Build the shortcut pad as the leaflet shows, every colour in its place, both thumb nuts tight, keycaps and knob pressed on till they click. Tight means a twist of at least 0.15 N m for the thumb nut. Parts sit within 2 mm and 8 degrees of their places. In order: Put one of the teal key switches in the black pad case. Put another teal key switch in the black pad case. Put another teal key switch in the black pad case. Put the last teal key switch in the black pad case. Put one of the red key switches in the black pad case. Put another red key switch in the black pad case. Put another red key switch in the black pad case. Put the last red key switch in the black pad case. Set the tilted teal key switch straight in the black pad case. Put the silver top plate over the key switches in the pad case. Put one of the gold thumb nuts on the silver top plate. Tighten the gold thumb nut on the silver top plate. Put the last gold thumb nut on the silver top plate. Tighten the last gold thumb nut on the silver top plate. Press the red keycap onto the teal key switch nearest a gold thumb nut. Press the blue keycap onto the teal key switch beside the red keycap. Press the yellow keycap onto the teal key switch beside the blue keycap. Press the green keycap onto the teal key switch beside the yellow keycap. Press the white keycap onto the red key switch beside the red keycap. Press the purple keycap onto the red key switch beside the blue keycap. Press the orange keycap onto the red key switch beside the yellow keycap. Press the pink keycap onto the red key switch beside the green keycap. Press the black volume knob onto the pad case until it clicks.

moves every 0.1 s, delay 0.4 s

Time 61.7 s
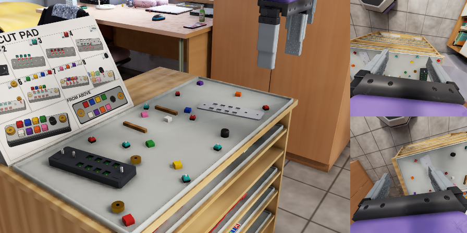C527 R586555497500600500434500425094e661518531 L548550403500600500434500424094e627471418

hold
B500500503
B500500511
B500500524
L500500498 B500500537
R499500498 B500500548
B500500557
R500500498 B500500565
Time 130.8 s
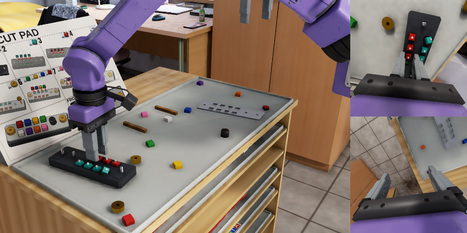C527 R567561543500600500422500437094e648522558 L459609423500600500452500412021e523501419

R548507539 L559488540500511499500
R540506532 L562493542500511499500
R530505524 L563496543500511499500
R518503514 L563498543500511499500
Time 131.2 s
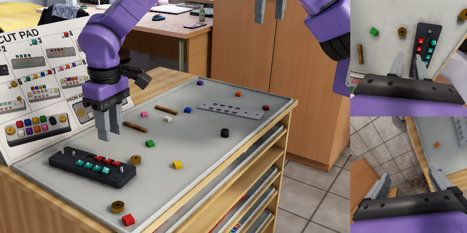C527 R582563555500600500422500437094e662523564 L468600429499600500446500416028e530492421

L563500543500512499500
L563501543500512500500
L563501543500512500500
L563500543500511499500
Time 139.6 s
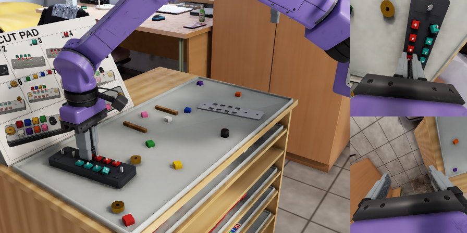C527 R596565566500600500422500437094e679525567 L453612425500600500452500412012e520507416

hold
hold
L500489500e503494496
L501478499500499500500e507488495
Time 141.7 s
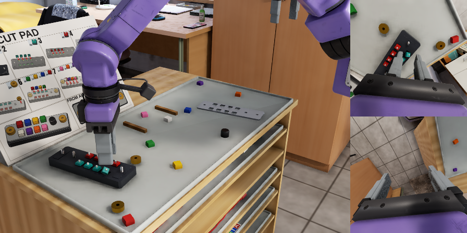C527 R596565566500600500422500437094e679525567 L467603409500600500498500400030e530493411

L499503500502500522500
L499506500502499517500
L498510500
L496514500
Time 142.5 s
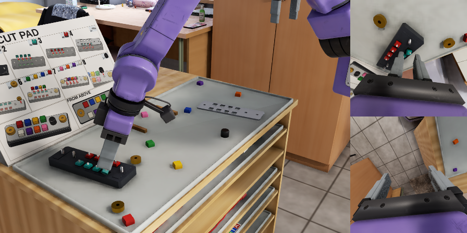C527 R596565566500600500422500437094e679525567 L465606409465594504498504400026e536488407

hold
hold
hold
hold
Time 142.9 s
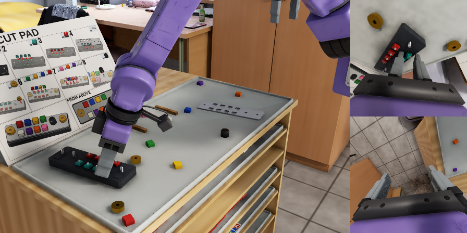C527 R596565566500600500422500437094e679525567 L464611409464593504498504400026e532491406

hold
L501496500
L501492500
L501486500
L501482500
L500481500
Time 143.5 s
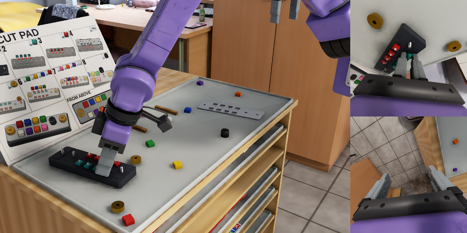C527 R596565566500600500422500437094e679525567 L464611409465593504498504400015e532491406

L499483500
L499489500
hold
hold
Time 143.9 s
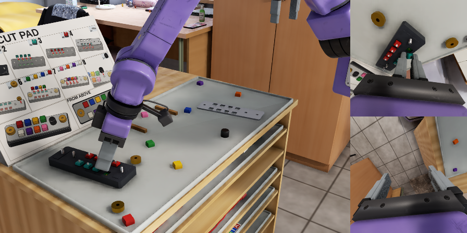C527 R596565566500600500422500437094e679525567 L464607409464593504498504400015e534489406

hold
hold
L495500492494500494500
L491502482488499487500
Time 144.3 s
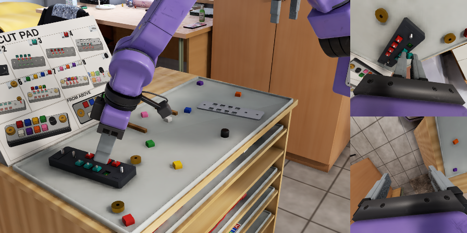C527 R596565566500600500422500437094e679525567 L464603409465593504498504400015e537487407

L486508474481498480500
L486515472478497476500
L490523477478496475500
L496529483480497477500
L500528491486498484500
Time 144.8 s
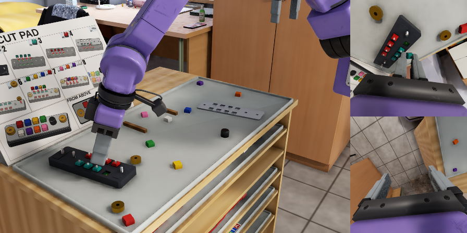C527 R596565566500600500422500437094e679525567 L462603406472596497499497400015e535488410

L502523495
L501514498
L501507500499500500515
L500502500500500500509
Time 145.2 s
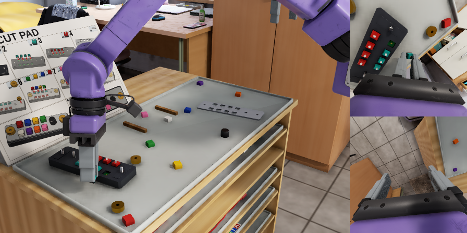C527 R596565566500600500422500437094e679525567 L459611399498596474498473404015e524501424

hold
L500500500500500500500
hold
hold
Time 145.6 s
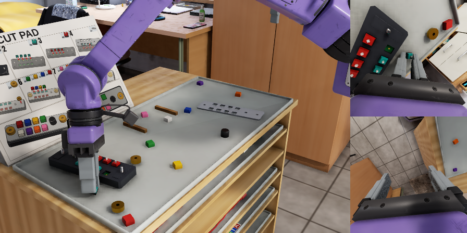C527 R596565566500600500422500437094e679525567 L459615398503595469497469405028e520508427

L501493501
L501488501502500500500
L502484501510500501500
L503484500518500502505
L504486498524500503500
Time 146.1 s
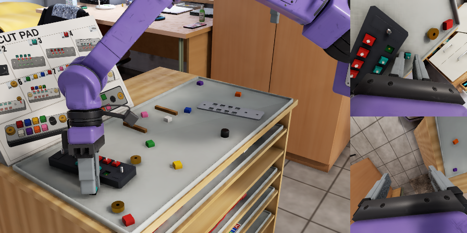C527 R596565566500600500422500437094e679525567 L459615398503595469497469405024e520508427

L504489497525500503500
L503493498518500502500
hold
L500499501504500500500
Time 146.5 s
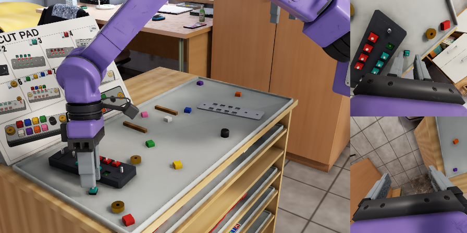C527 R596565566500600500422500437094e679525567 L460611398502598480498480402029e522504422

hold
hold
hold
hold
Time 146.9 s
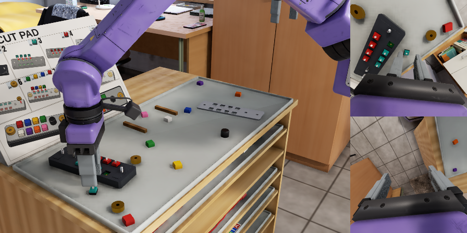C527 R596565566500600500422500437094e679525567 L460608398500600499498499400029e525500408

hold
L500508502500502500495
L500516503500504500500
L500521503
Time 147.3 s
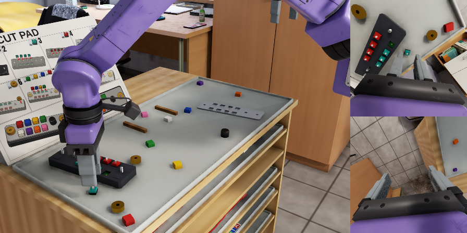C527 R596565566500600500422500437094e679525567 L460608398500600500498500400029e525500407

L500521502
L500514501
L500508500
hold
L500500500
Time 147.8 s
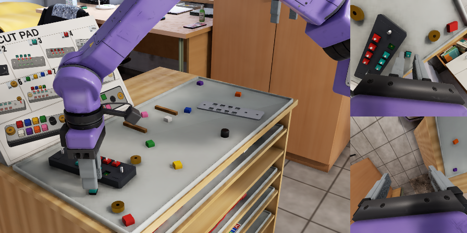C527 R596565566500600500422500437094e679525567 L460612399500600500495500400024e523502406

hold
L500499500500500500476
L500500500
hold
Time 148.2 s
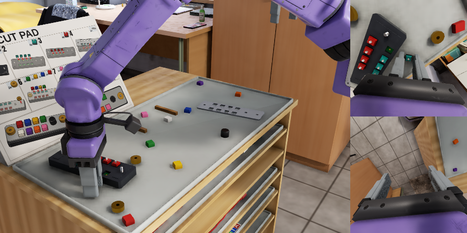C527 R596565566500600500422500437094e679525567 L460616399500600500494500400024e522505406

L500500500
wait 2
L500490500
L500480500
L500469501500503500500
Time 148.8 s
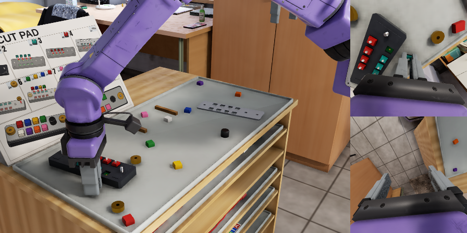C527 R596565566500600500422500437094e679525567 L460616399500600500494500400012e522505406

L502464503500506500500
L505467510499513500500
L509475517499520499500
L512487524500524499500
L512498527500526499500
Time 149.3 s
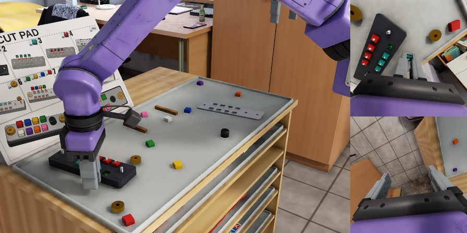C527 R596565566500600500422500437094e679525567 L460611399500600500494500400012e524502407

L510508523500523500500
L507514516500519500500
L504513508500512500500
hold
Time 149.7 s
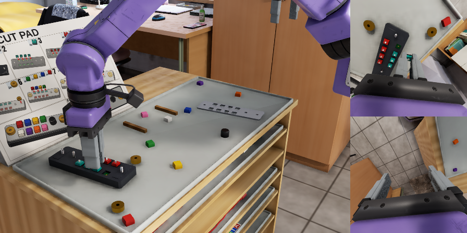C527 R596565566500600500422500437094e679525567 L462602403500600500476500403012e528495408

hold
hold
hold
L501506500
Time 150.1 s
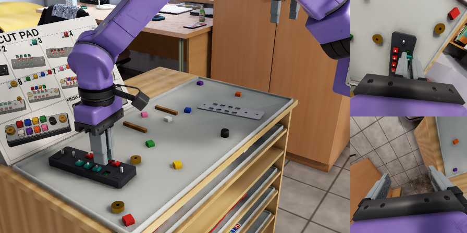C527 R596565566500600500422500437094e679525567 L465605409500600500455500411012e528495408

L501511500
L501514500
L500513500e495508495
L500512500e496507495
L500510500e497507496
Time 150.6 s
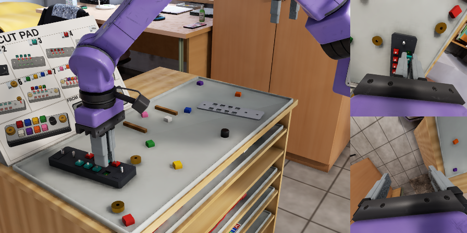C527 R596565566500600500422500437094e679525567 L465606409500600500453500412012e528496408

L500507500e498504499
L501504500500501500500e499502500
hold
hold
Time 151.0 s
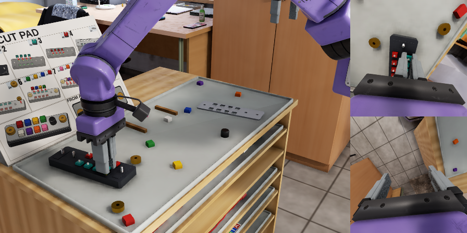C527 R596565566500600500422500437094e679525567 L465611409500600500453500412012e526498407

hold
L500501500500500500514
L500501500500500500509
hold
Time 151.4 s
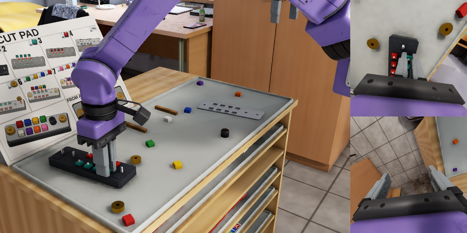C527 R596565566500600500422500437094e679525567 L465612409499600500452500412012e526499407

hold
hold
hold
hold
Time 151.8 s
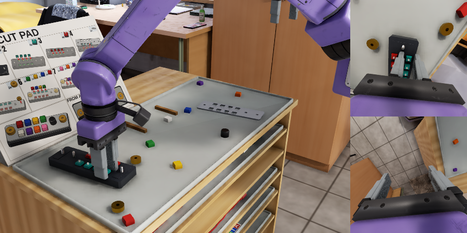C527 R596565566500600500422500437094e679525567 L465613409500600500452500412021e526499407

L500490500
L501480501500501500500
L505471505500506500500
L510469511500514500540e517478505
L520472522500526499540e520475513
L529477534500536499537e522473520
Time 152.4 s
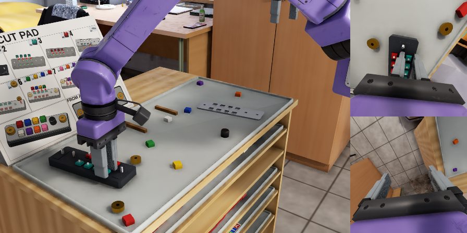C527 R596565566500600500422500437094e679525567 L465611409500600500452500412021e526499407

L537484543500543499500e524473521
L541489547500546500500e524475521
L543493549500547500500e523479518
L543495549500548500500e521483513
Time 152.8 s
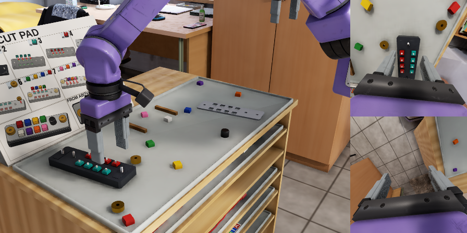C527 R596565566500600500422500437094e679525567 L469602414500600500438500422072e531492408

L543498550500548499500
L543499549500548499500
L544500549500547499500
L544500549500547499500
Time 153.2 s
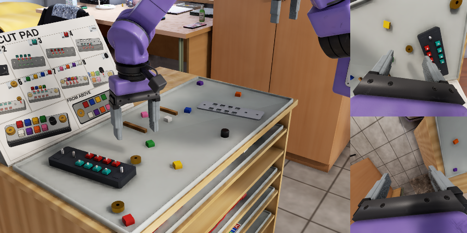C527 R596565566500600500422500437094e679525567 L482598429499600500407499462073e539484415

L543499550500547500500
L543500550500547500500
L543500550501547500500
L543500549501547499500
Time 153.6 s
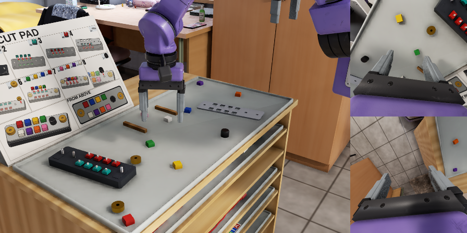C527 R596565566500600500422500437094e679525567 L496598444500600500401500515073e544480417

L543500549500548499500
L543501549500548499500
L543502550500547499500
L543504549501547499500
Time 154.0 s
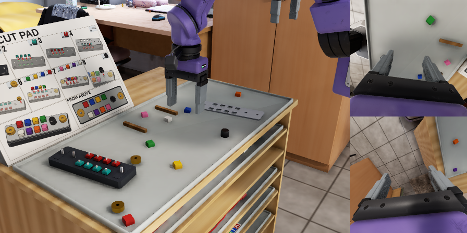C527 R596565566500600500422500437094e679525567 L510598460499600499422500563073e547478420

L543506549501547499500
L542510549501547499500
L539516546501546500500
L535522542501543500500
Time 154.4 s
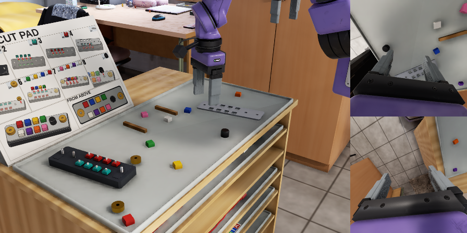C527 R596565566500600500422500437094e679525567 L524598476500600499465501594073e546479425

L526526531501535499500
L517526519501526499500
L508519509501516499500
hold
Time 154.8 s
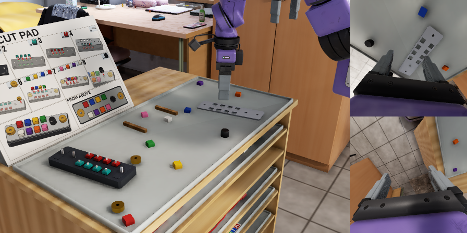C527 R596565566500600500422500437094e679525567 L538602491499600499517501598073e543483434

hold
hold
hold
L499509499
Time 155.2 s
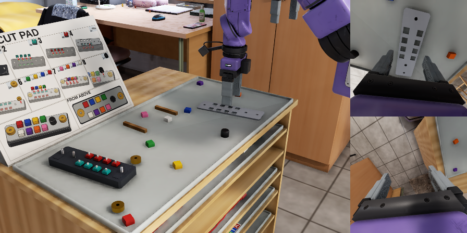C527 R596565566500600500422500437094e679525567 L544609497500600499545501589073e540489444

L499517499
L499523499
L499522499
L499515499
L500508499
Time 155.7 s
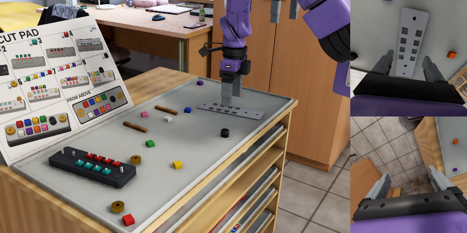C527 R596565566500600500422500437094e679525567 L544610497500600500546500589073e539490445

hold
hold
L500500500
L500500500500500500460
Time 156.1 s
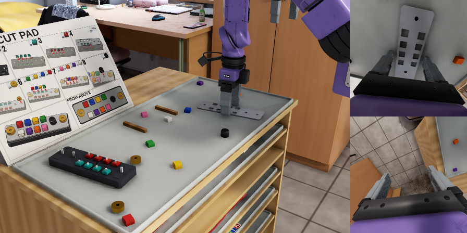C527 R596565566500600500422500437094e679525567 L543617497500600500546500589073e538493449

L500500500500500500460
L500500500500500500460
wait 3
L500500500500500500460
L500500500500500500490
